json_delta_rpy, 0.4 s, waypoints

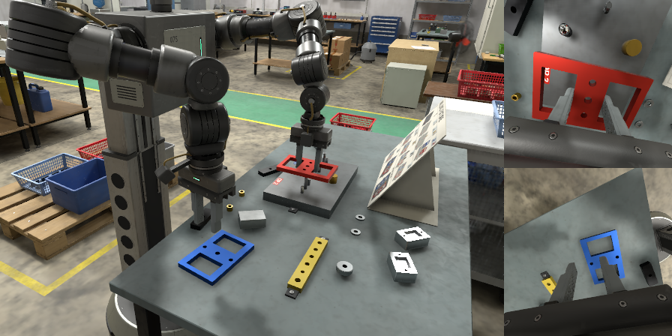R 460 -431 1002, 0 0 -100, -97 23 0, 38. L 540 12 959, 0 -1 -100, 100 -5 0, 44. Base. Camera 790 -954 1422, -37 82 -44, 91 42 3

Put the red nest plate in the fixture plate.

{"right": {"position": {"x": -0.1, "y": 0.1, "z": 0.1}}, "left": {"position": {"x": -0.2, "y": 0.0, "z": -10.7}, "grip": 0.31}}
